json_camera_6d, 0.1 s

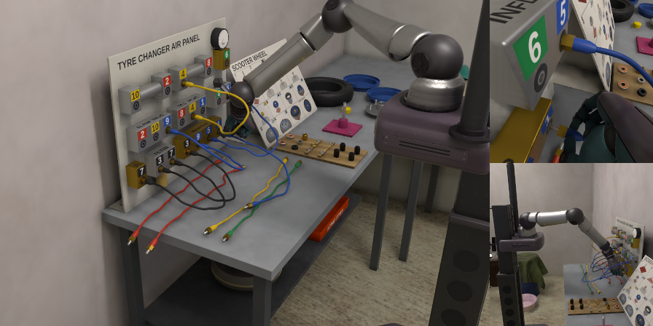R -58 -83 1803, -49 72 50, 53 -21 82, 2, tips 18 34 106, 18 57 108, 7 45 62, -10 43 56, -22 42 51. Base. Camera 1616, 1 -89 -45
{"arm": {"position": [-0.058, -0.083, 1.803], "rotation": [-0.693, -0.665, 0.278, 0.532, -0.210, 0.820], "gripper": 0.002, "thumb": [0.018, 0.034, 0.106], "index": [0.018, 0.057, 0.108], "middle": [0.007, 0.045, 0.062], "ring": [-0.010, 0.043, 0.056], "little": [-0.022, 0.042, 0.051]}, "base": [0.000, 0.000, 0.000]}

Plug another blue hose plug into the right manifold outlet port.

{"arm": {"position": [-0.063, -0.085, 1.805], "rotation": [-0.693, -0.665, 0.278, 0.531, -0.210, 0.821], "gripper": 0.000, "thumb": [0.019, 0.040, 0.103], "index": [0.020, 0.050, 0.104], "middle": [0.007, 0.045, 0.062], "ring": [-0.010, 0.043, 0.056], "little": [-0.021, 0.041, 0.052]}, "base": [0.000, 0.000, 0.000]}
